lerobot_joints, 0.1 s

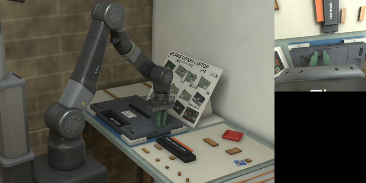R joints -4 36 95 0 48 -78, 515 -33 52, 0 0 -100, -99 13 0, 16. Torso joints 480. Base. Camera -621 -1328 827, 58 74 -34, 79 -61 1
{"j1.pos": -3.9, "j2.pos": 36.4, "j3.pos": 95.3, "j4.pos": 0.2, "j5.pos": 48.3, "j6.pos": -78.4, "grip.pos": 15, "t1.pos": 479.8, "forward.pos": 0.0, "left.pos": 0.0, "turn_left.pos": 0.0}

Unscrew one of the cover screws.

{"j1.pos": -4.0, "j2.pos": 36.4, "j3.pos": 95.3, "j4.pos": 0.1, "j5.pos": 48.4, "j6.pos": -108.3, "grip.pos": 0, "t1.pos": 479.9, "forward.pos": 0.1, "left.pos": 0.0, "turn_left.pos": 0.0}
